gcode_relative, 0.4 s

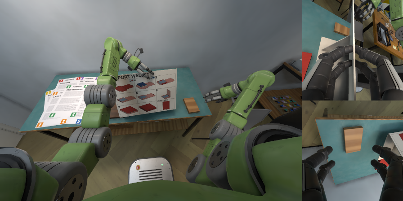R 463 -447 185, 26 31 -91, -10 95 30, 84, tips 18 -50 147, 18 50 147, -18 50 147, -18 -50 147. L 594 -44 313, -32 -76 -56, -84 -4 54, 0, tips 18 7 146, 18 -5 145, -18 -6 145, -18 6 146. Base. Head -5 55. Camera 106 -8 736, 57 -5 -82, -9 -100 0

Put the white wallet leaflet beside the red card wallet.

T1 G91 G1 X0.0 Y0.0 Z0.0 A0.0 B0.0 C0.0 S84.1
T2 G91 G1 X-4.1 Y-51.9 Z-12.3 A0.0 B-0.1 C-3.7 S0.1
